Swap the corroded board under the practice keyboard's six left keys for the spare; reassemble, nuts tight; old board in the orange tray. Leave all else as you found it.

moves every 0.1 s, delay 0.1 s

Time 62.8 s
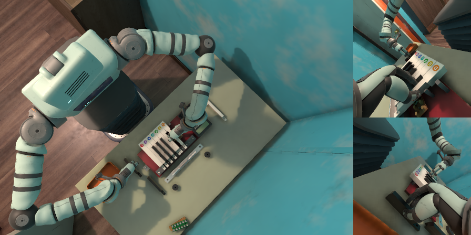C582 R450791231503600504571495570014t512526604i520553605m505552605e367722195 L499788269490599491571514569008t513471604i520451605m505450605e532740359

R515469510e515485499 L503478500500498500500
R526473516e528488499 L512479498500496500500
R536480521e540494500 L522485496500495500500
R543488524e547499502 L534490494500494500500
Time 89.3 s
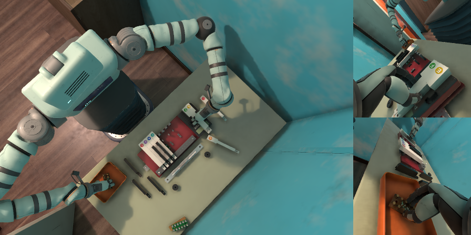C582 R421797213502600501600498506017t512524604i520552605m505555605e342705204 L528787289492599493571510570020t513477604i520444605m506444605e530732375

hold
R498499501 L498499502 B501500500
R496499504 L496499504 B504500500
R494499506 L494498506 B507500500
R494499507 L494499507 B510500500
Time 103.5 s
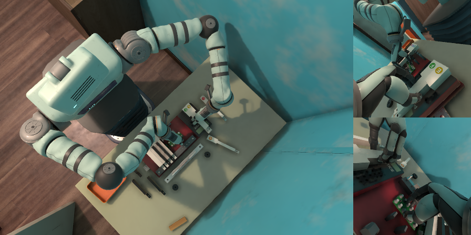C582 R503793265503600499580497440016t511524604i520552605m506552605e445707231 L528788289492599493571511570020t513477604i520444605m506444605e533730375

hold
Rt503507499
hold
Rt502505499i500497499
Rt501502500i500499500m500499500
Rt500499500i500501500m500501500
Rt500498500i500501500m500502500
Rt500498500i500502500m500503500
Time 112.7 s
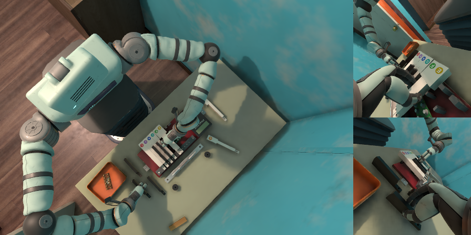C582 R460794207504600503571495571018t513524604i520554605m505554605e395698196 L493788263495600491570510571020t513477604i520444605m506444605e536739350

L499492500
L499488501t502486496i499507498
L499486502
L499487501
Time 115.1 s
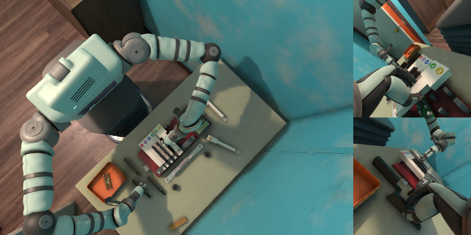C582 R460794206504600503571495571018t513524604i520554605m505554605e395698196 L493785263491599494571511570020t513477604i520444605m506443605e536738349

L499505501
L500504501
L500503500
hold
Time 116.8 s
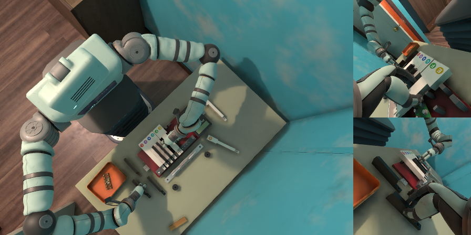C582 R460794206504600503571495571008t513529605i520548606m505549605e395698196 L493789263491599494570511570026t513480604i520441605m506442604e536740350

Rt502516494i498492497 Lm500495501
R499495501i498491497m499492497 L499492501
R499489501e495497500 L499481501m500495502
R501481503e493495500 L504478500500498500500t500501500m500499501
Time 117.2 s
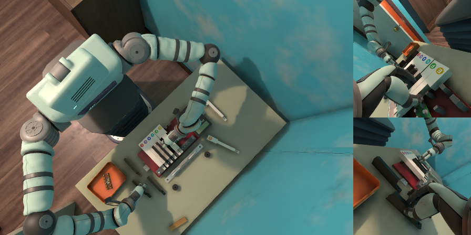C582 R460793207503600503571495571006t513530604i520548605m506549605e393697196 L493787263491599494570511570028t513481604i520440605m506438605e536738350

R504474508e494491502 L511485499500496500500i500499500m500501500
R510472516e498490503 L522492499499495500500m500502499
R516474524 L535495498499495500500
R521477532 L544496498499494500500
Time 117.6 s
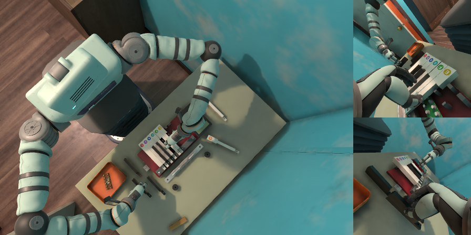C582 R462784210504600503571495571006t513530604i520548605m505548605e391693197 L499781262491599493567511574029t513481604i520440605m506438605e537735352

R524483537 L550497497499494500500
R527487540 L553497497500495500500
R528491541 L553498497500495499500
R527494542 L553499496499494499500
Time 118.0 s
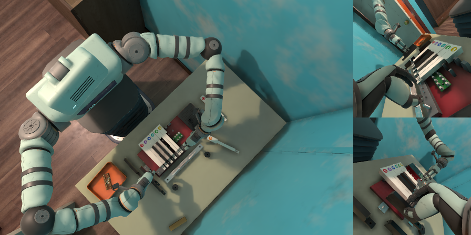C582 R474776227503600503571496571006t513530604i520548605m505548605e405686204 L523780260491599492560512579029t513481604i521440605m506439605e537735353

R527495542 L553501496499494499500
R525497539 L550503497499494499500
R523499535 L545506497499494499500
R519500530 L538509497499494499500
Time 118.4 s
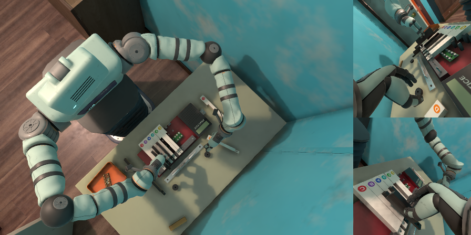C582 R485775243503600503571496571006t513530604i520548605m505548605e415684210 L544781259492599490553513583029t513481604i520440605m506439605e536737350

R514501524501501499500 L531512497500494499500
R510503517 L522515498500495499500
R506506510 L512518498500495499500e497508490
R502506505 L504515499e498506494
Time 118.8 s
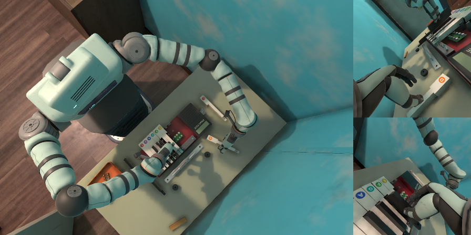C582 R493777254503600504571495570006t513530604i520548605m505548605e425686217 L559788258492599488546514588029t513481604i520440605m506439605e535741342

R500503502 L500506500
L499500500500499499500
hold
hold
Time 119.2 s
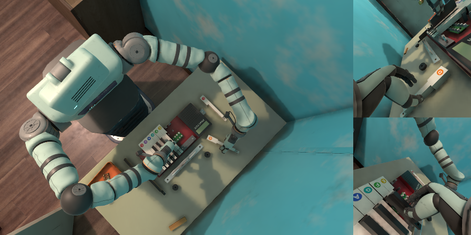C582 R494779255504600504571495570006t513530604i520548605m505548605e426687217 L560792257493599488544514589029t513481604i520440605m506439605e535742342

hold
hold
R498498499 L498498500
L497497500
hold
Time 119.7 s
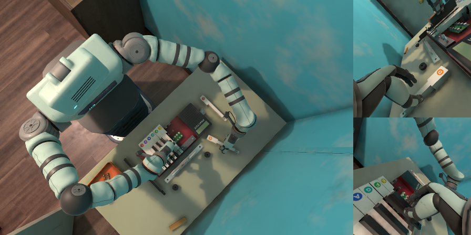C582 R493779255504600504571495570006t513530604i520548605m505548605e426687216 L560792257494599488543514589029t513481604i520440605m506439605e535741343

R499498500
hold
Rt503516495
hold
Rt503516494
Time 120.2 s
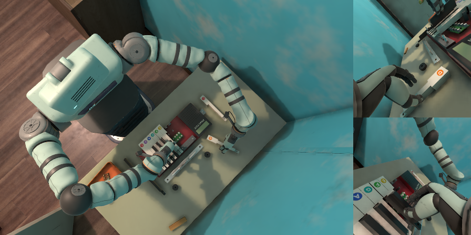C582 R494778255504600504571495570006t513530604i520548605m505548605e426687216 L560792257494599488543514589029t513481604i520440605m506439605e535741343

hold
Rt502516494
Rt501516494
hold
hold
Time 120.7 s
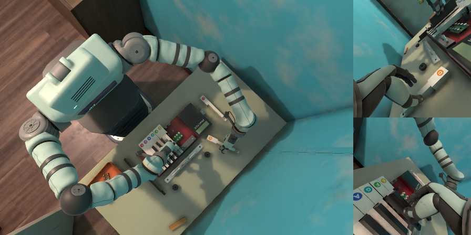C582 R494778255504600504571495570006t513530604i520548606m505548605e426687216 L560792257494599488543514589029t513481604i520440605m506439605e535741343

hold
hold
R498502500 L499501500t500496500i499505500m500504500
R498504501499499500500 L499505500
R499503501 L499507500i500504500m500504500
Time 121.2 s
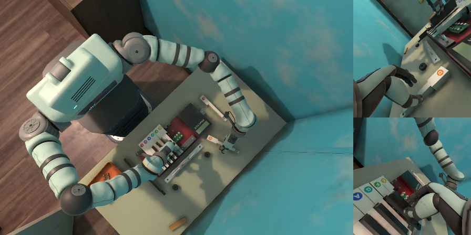C582 R493779255504600504571495570006t513530604i520548606m505548605e426687216 L560792257494599488543514589028t513481604i520440605m506440605e535742342

R499500500500500500500 L499507501i500501500m500501500
L498506501t500493498i500503499m499503499
L498504500t499500500i500501500m499500500
L498501500t500495499i500503499m500503499
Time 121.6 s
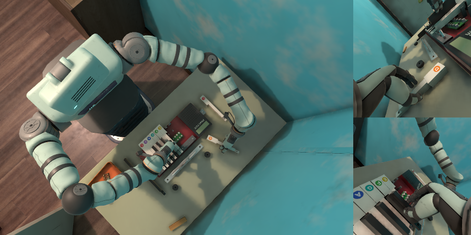C582 R494780255503600503571495570006t513530604i520548606m505548605e426688216 L560796257494599488543514589017t513475603i520445605m505444604e534744341

Lt500503501i500499501m500500501
Lt500498500i500501500m500501500
Lt500503501i500498501m500499501
Li500499500
R499500501
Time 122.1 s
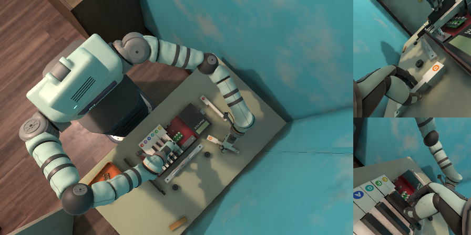C582 R494780255503600503571495570006t513530604i520548606m505548605e426688216 L560797257494599488543514589018t513476604i520445605m505444605e534744341

R499503501500500501500
R499505501
R498507501
R498507501
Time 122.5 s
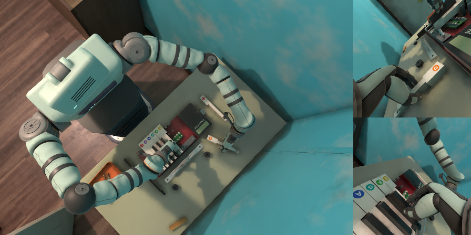C582 R494782255502600504571496570006t513530604i520548606m505548605e427689217 L560797257494599488543514589020t513477604i520445605m505444605e534744341

R498505500
R499503499
R499503499
R499502500
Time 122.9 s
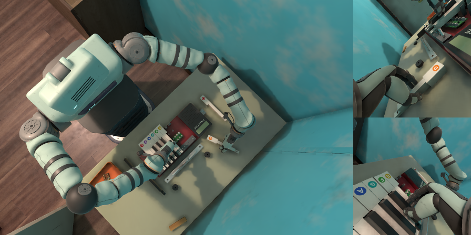C582 R493786255502600504571496570006t513530604i520548606m505548605e428692216 L560797257494599488543514589020t513477604i520445605m505444605e534744341

hold
hold
Rt502512496i499493498m500495498 Lt500497500i500503500m500503500
Rt501504499i500498499m500498499 Lt500495500i500505500m500505500
Rt500499500i500501500m500501500 Li500505500m500505500
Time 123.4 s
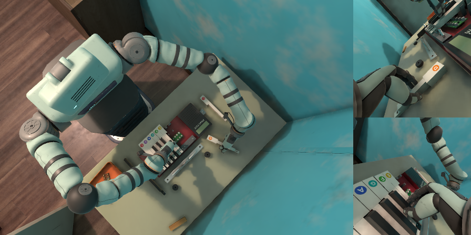C582 R494786255502600503571496570007t513530605i520549606m506549605e429692216 L560797257494599488543514589015t513475604i520447605m505447605e534744341

Rt500499500m500501500 Lt500496500i500505500m500505500
R498500500t500498500i499502500m500502500 Li500505500m500505500
Rt500498500i500502500m500502500 Lt500497499i500502499m500501499
Rt500497500i500503500m500503500 Lt501491497i499503498m500503498
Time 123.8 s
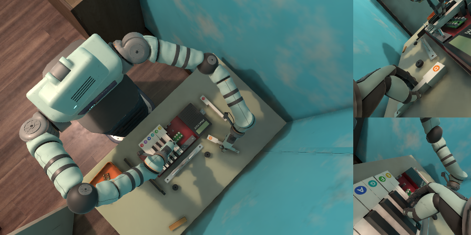C582 R494786255502600503571496570010t513529604i519551606m506551605e429692216 L560796257494599488543514589010t513474605i520451606m505450606e534744341

Rt500496500i500502500 Lt502484494i498505497m500505496
Rt500495500m500500499 Lt502484494i498507497m499507496
Lm499507497
R498497500t500495501 L498497500499501500500t501486495
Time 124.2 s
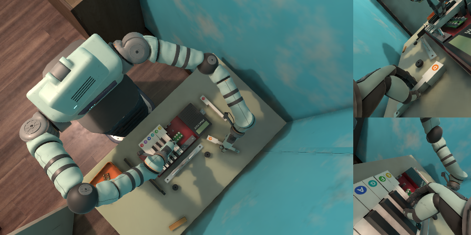C582 R494786255502600503571496570013t513527604i519553606m506552605e429692216 L560797257494599488543514589008t513471604i519450605m505450604e534744341

R498490500 L498492500
R496482499t500499501 L497484501500501500500
R489484496500501500500t500502500m500500501 L493474502500503500500
R480490491m500501501 L486467503500505500500
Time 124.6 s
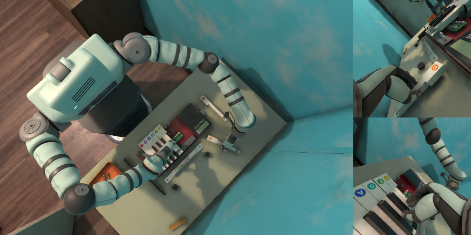C582 R493781255503600503571496570017t513523605i519553606m506552604e427689216 L559792258493599487545514588008t513471604i519450605m505450605e535743342

R471495485 L476468504500506500500
R463498481500501500500 L466473506500506500500e504485515
R458499478 L457480508500506500500
R455498477 L451485509500505500500
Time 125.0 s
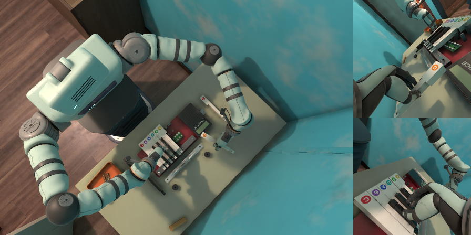C582 R477780246503600503572496569015t513525605i519553606m506553605e413685208 L546779260493599488553514583008t513471604i519450605m505450605e537735351

R454499477500500500500 L448491510501505501500
R456499477500501500500 L447496510500506501500
R461499479 L447499510500506501500
R466500482 L449499510500506501500
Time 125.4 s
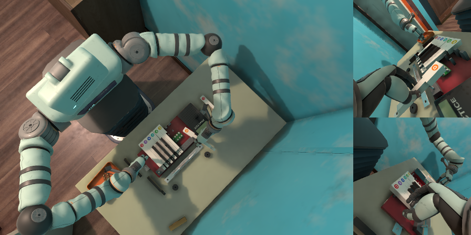C582 R460780237504600503573495568015t513525605i519553606m506553605e398684202 L526777264492599488559514579008t513471604i519450605m505450605e537733357

R473505486 L452500509500506501500
R480511489500501500500 L457501508500506501500
R487518493 L465502507500506501500
R493521497 L473503506500506501500
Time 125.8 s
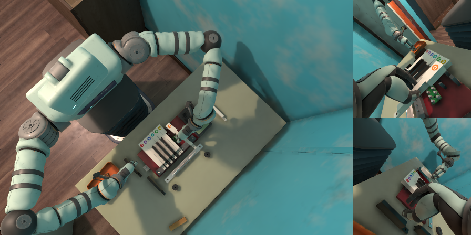C582 R449785231504600504574494567015t513525605i519553606m506553605e386688198 L505778268491599489567514573008t513471604i519450605m505450605e536734360

R498513500 L481505504500505500500
L488506502500504500500e500503494
R499499501 L494503502
L498500501t500486495
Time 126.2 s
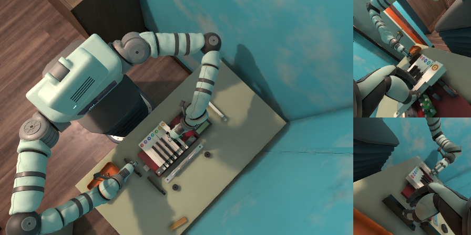C582 R449789231504600504574495567015t513525605i519553606m506553605e386691197 L499781269490599490571514569008t513471604i519450605m505450605e536734359

hold
hold
hold
hold
R500498501 L500499501
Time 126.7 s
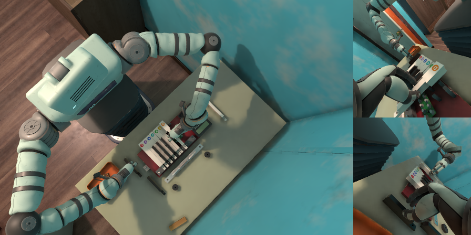C582 R449789231504600504574495567015t513525605i519553606m506553605e386691197 L499781269490599490571514569008t512471604i519450605m505450605e536735359

L500499502
hold
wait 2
Lt503486495
hold
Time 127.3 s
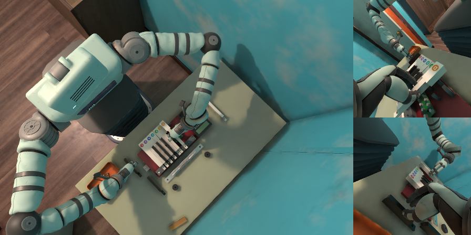C582 R449789231504600504574495567015t513525605i519553606m506553605e387691197 L500781269490599490571514569008t512471604i519450605m505450605e536735359

hold
hold
hold
Lt501486495
hold
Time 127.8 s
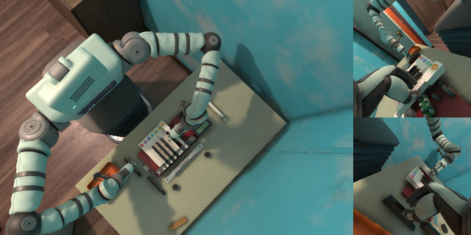C582 R449789231504600504574495567015t513525605i519553606m506553605e387691197 L500781269490599490571514569008t513471604i519450605m505451605e536735359

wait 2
R499502501t500499500i501502500m500502500 L499502500501503499500
R499505501500499500500 L499505500501506498500
R499507500 L499503500501504499500
R500508500
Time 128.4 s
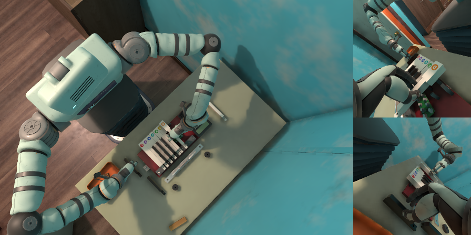C582 R449790231504600504573495568017t513524605i520554606m506554605e387692196 L499783269491599491574513566008t513471604i519450605m505451605e536736358

R500507501
R499504501
hold
hold
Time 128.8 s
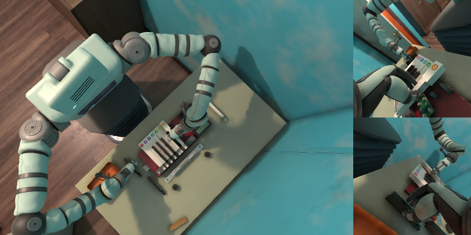C582 R449794231504600504573495568018t513524605i520555606m506555605e388695195 L499783269491599492574512566008t513471604i519450605m505451605e536736357

hold
L499501500501500499500
R499499501 L499504500502500498500
L499506501502500498500
L499507501
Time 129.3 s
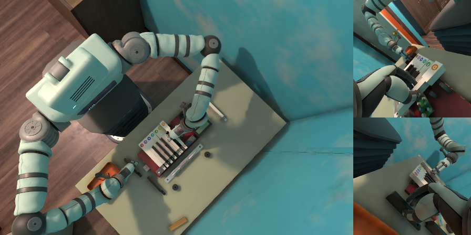C582 R449794231504600504573495568018t513524605i520555606m506555605e388695195 L499784269492600494575510566008t513471604i519450605m505451605e536736356

L499506501
L499505501
L499504500
L500502500
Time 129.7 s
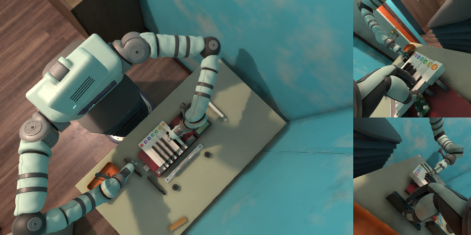C582 R449794231504600504573495568018t513524605i520555606m506555605e388695195 L499787269493600494575509566008t513471604i519450605m505451605e536737356

L500501500500499500500
L499501501
hold
R500499500
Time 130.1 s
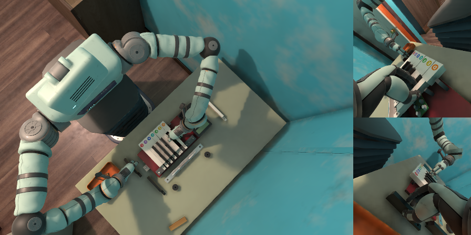C582 R449794231504600504573495568018t513524605i520555606m506555605e388695195 L499789269493600494574509567008t513471604i519450605m505451605e536738356

Lt502486495m500505498
hold
Rt500503500i500495500m500497500 Lt501489496i499506498m500504498
Rt500506500i500493500m500495500 Lt500496499i500502499m500501499
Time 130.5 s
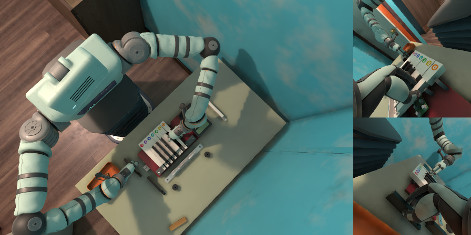C582 R449794231504600504573495568018t513524605i520555606m506555605e388696195 L499789269493600494574509567008t513471604i519450605m505450605e536738356

Ri500493499m500495500 Lt500501500i500499500m500499500
Rt500505500i499492499m500494500 Lt500501500i500499500
Rt499500500i499498500m500494500 Lt500501500i500498500m500498500
Rt500504499i499498499m500499499 Lt500501500
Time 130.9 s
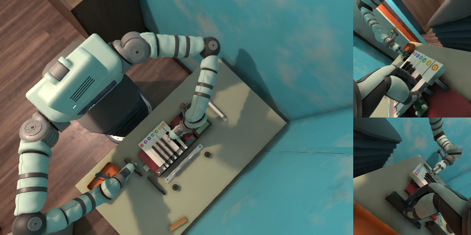C582 R449794231504600504573495568008t513527605i520548606m506548606e388696195 L500789269493600494574509567011t513473604i519448605m505450604e536738356

Rt501511496i499496498m499497498
Rt502518494i499493497m499495497 Lm500498501
R499497501t502518493i498492497m499493496 L499497500m500497501
R499492501i498491497 L499487500
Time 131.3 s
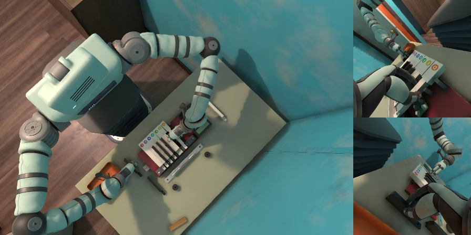C582 R449794231504600504573495568006t513530604i520548606m505549605e388695195 L500788269493600494574509567013t513474604i519447605m505449604e536738356

R500485501m500492496 L500478501
R504476504t501516494 L505481505
R510468507 L511488510499499501500t500501500
R518469512500499500500 L520493516i500499500
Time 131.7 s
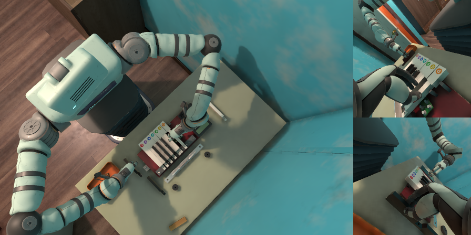C582 R451784233504600504573495568006t513530604i520548606m506549605e388687199 L502782271492600494574510567014t513474604i519447605m505447605e536734359

R527474518 L529495520
R535480522 L536497524
R540486525 L540498528499499500500
R542492526 L541498530m501499500
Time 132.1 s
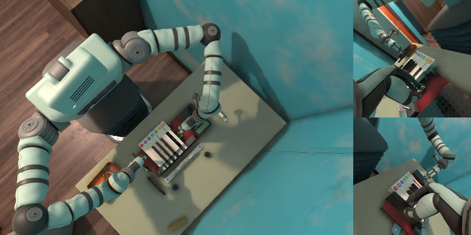C582 R466776242503600504572495569006t513530604i520548606m506549605e402681205 L517780281492599492573511568015t513475604i520446605m505447605e534730370

R543495527 L541499530
R543497527500499499500 L541500529500500501500
R542499526e539510519 L540502528500499501500e497495510
R538500525e534512519 L536505525e498497505
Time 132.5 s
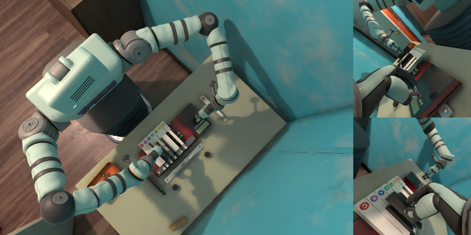C582 R483775252503600503572496570006t513530604i520548606m506549605e416681212 L534781292490599491572513568016t513475604i520446605m506446605e532728377

R534501522 L532507522
R528502517 L525510518500499500500
R521503513500500499500 L519513514
R513505509 L511517509
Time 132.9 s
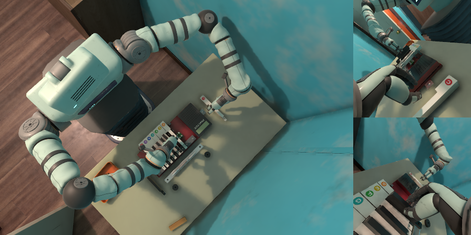C582 R498776261503600503572495570006t513530604i520548606m506549605e429684221 L547785302490599491571514569016t513475604i520446605m506446605e532728379

R507506505 L505518505500500500500
R503504502 L501511502
hold
R498498500
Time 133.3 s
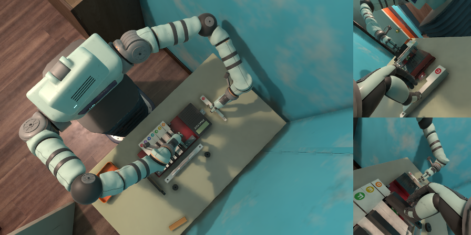C582 R501779263503600504572495570006t513530604i520548606m506549605e433688224 L550792303489599491571514569016t513475604i520446605m506446605e532732378

hold
hold
hold
R499499499
R498499499 L499498499
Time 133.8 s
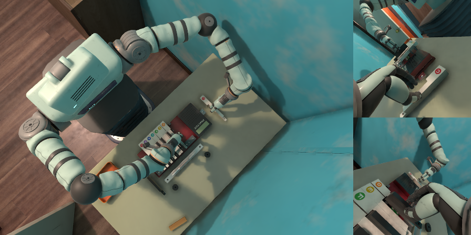C582 R501778263504600503572495570006t513530604i520548606m506549605e433687224 L550792304489599491571514569016t513475604i520446605m506446605e532732378

hold
L498498500
hold
hold
Rt503516494
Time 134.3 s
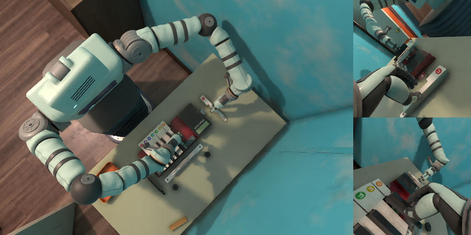C582 R501779263504600503572495570006t513530604i520548606m506549605e433688223 L550792303489599491571514569016t513475604i520446605m506446605e532732378

hold
hold
hold
Rt502516494
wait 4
R499501499502501500500 L499501500t500502500i500498500m500499500
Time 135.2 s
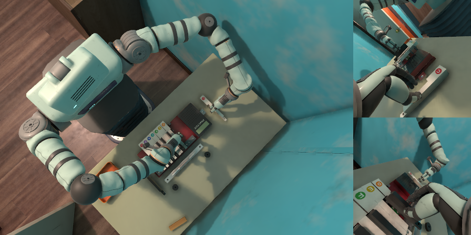C582 R501779263504600503572495570006t513530604i520548606m506548605e433688223 L550792303489599491571514569016t513475604i520446605m506446605e532732378

R499504498503502501500 L498504500500499499500
R499503499503502501500 L498506500
R499500500501501500500 L499507500
L499507500
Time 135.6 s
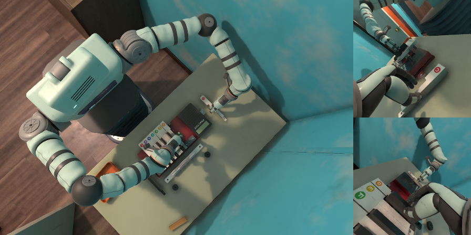C582 R501780262503600507573493568006t513530604i520548606m506548605e433690222 L550794303490599491571514569019t513476604i520445605m506445605e531734378

L498504501
L498501501
R498498500 L499499500
hold
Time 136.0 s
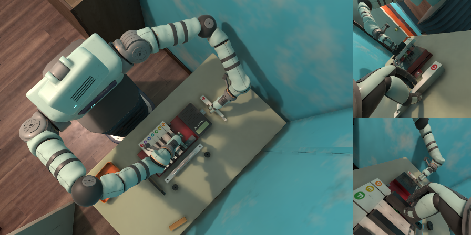C582 R501780262503600507573493568006t513530604i520548606m506548605e433690222 L550797303490599491571514569019t513477604i520444605m506445605e531734378

hold
R498501500
R498503500501500500500
R498505501
